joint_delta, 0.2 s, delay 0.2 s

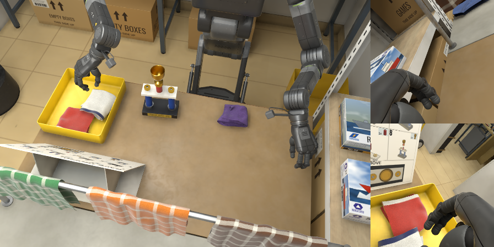R joints 54 66 -56 104 39 -91 88, 474 -443 191, 2 1 -100, 56 -83 0, 22, tips 15 28 124, 23 65 125, 7 66 125, -10 40 66, -21 39 59. L joints 26 31 -20 92 2 -70 46, 576 354 112, 21 11 -97, -87 -42 -24, 31, tips 15 -24 124, 24 -69 126, 6 -70 125, -10 -41 66, -21 -39 60. Torso joints 391. Base. Camera 1178 70 1173, -53 -11 -84, -22 98 1

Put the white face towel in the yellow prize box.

R486467512441554461607501t500499500i500500500m500500500r500500501l500500499 L500500500500500500500501t500500500i500500500m500500500r500500500l500500500 B500500500
